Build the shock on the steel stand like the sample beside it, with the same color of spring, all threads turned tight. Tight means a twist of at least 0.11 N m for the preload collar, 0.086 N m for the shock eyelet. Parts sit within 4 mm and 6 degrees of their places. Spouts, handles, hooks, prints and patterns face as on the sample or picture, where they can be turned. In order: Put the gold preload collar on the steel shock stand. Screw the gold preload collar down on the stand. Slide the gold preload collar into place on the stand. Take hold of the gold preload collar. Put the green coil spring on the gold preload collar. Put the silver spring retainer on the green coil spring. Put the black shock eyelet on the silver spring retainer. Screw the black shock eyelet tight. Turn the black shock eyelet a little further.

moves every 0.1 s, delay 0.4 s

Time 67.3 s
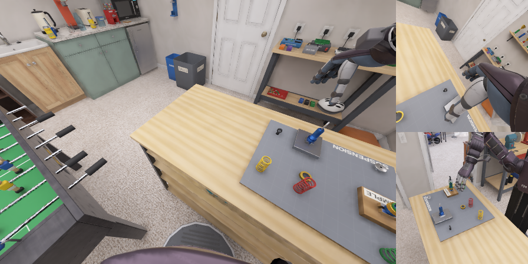C549 R582550324500600500516500599080t513490603i518589604m503590605r489590602l476588586e597504236 E509549

E444488
E410480
E383474
E370472
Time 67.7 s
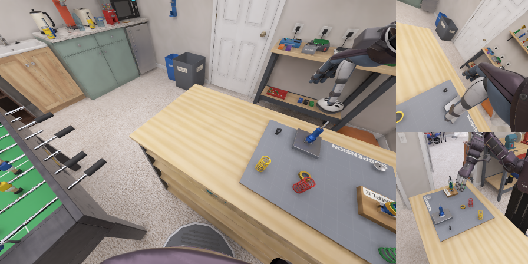C549 R579550326500600500513500599080t513490603i518589604m503590605r489590602l476588586e597504239 E507549

E372472
E390476
E421483
hold
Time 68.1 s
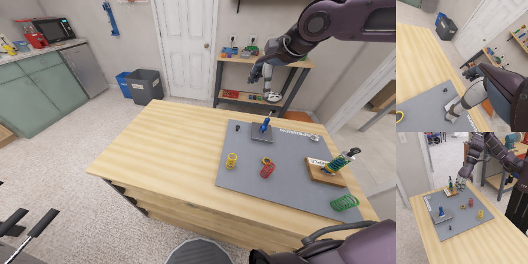C544 R529553349500600500469500595080t513490603i518589604m503590605r489590602l476588586e583507278 E482543

hold
hold
hold
hold
